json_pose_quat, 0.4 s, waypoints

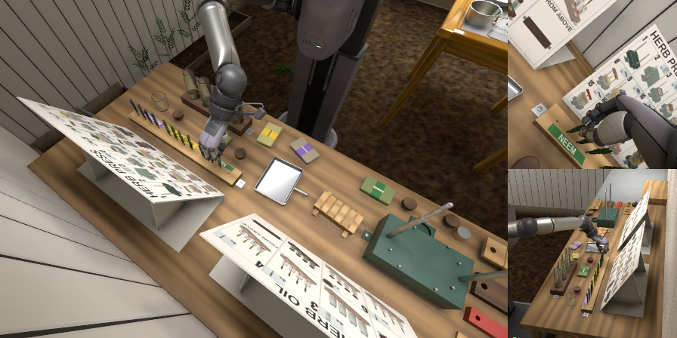R 627 -5 90, 0 0 -100, 100 0 0, 4, tips 12 30 105, 20 47 105, 5 46 106, -8 34 55. Base. Camera 863 277 652, -40 -28 -87, -58 82 0
{"arm": {"position": [0.627, -0.005, 0.090], "rotation": [0.001, -0.707, -0.707, -0.001], "gripper": 0.004, "thumb": [0.012, 0.030, 0.105], "index": [0.020, 0.047, 0.105], "middle": [0.005, 0.046, 0.106], "ring": [-0.008, 0.034, 0.055]}, "base": [0.000, 0.000, 0.000]}

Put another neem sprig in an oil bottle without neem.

{"arm": {"position": [0.627, -0.004, 0.126], "gripper": 0.000, "thumb": [0.013, 0.038, 0.103], "index": [0.019, 0.043, 0.105], "middle": [0.005, 0.043, 0.104], "ring": [-0.008, 0.034, 0.052]}}
